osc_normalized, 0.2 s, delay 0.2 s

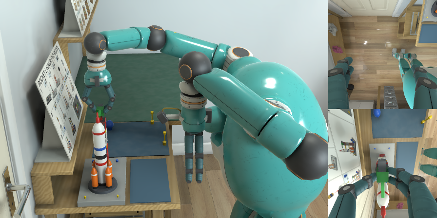R 542 -79 277, 0 0 -100, -100 -8 0, 20, tips 0 -19 144, 12 19 146, -12 18 146. L 259 391 369, 0 0 -100, 0 -100 0, 126, tips 0 75 145, 12 -74 147, -12 -74 147. Base. Camera 338 1277 941, -1 -90 -44, -100 1 0

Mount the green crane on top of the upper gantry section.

[0.001, 0.002, -0.030, 0.000, 0.000, 0.000, 0.93, 0.000, 0.000, 0.000, 0.000, 0.000, 0.000, 0.000, 0.000, 0.000, 0.000, 0.000, 0.000, 0.000, 0.000, 0.000, -1.00, 0.000, 0.000, 0.000, 0.000, 0.000, 0.000, 0.000, 0.000, 0.000, 0.000, 0.000, 0.000]
